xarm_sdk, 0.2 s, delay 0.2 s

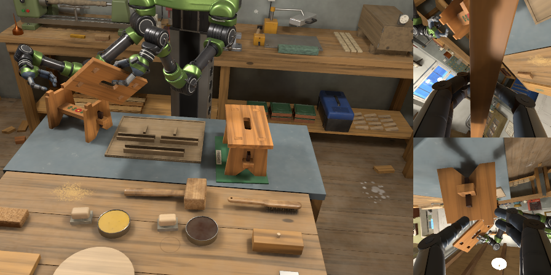R 601 -480 1034, 13 92 -38, -99 15 4, 45, tips 0 -31 145, 12 30 146, -12 31 146. L 741 -49 1210, 34 -79 -51, 64 59 -49, 11, tips 0 15 144, 12 -14 146, -12 -14 146. Base. Camera 1951 661 1882, -80 -21 -57, -28 96 4
right.set_servo_cartesian([601.2, -480.2, 1033.7, 174.2, 67.3, -104.1])
right.set_gripper_position(301)
right.move_thumb(0.0, -31.3, 145.1)
right.move_index(11.5, 30.1, 146.3)
right.move_middle(-11.5, 30.6, 146.3)
left.set_servo_cartesian([740.8, -48.9, 1210.1, -135.9, 45.0, 166.8])
left.set_gripper_position(77)
left.move_thumb(0.0, 14.8, 144.1)
left.move_index(11.5, -13.8, 146.0)
left.move_middle(-11.5, -13.8, 146.4)
base.move(0.0, 0.0, 0.0)

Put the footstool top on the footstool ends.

right.set_servo_cartesian([600.8, -480.4, 1033.8, 174.2, 67.4, -104.1])
right.set_gripper_position(304)
right.move_thumb(0.0, -31.8, 145.2)
right.move_index(11.5, 31.1, 146.2)
right.move_middle(-11.5, 31.4, 146.3)
left.set_servo_cartesian([715.7, -134.0, 1215.8, -104.6, 37.6, 212.3])
left.set_gripper_position(0)
left.move_thumb(0.0, -11.5, 130.3)
left.move_index(11.5, 10.1, 135.0)
left.move_middle(-11.5, 9.1, 134.8)
base.move(-0.1, 0.0, 0.0)
